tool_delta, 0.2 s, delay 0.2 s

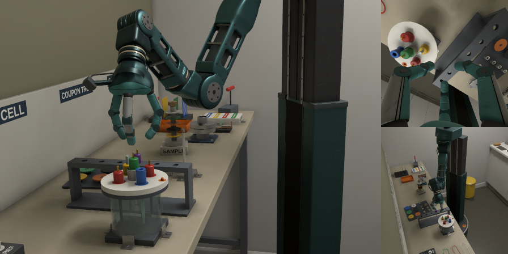R -131 234 949, 0 100 -1, 9 1 100, 48, tips 0 -33 152, 28 16 152, -28 16 152. Base. Camera 423, -1 23 97, 100 3 0

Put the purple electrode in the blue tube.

R507547519500500498501t500500500i500500500m500500500 B500500500
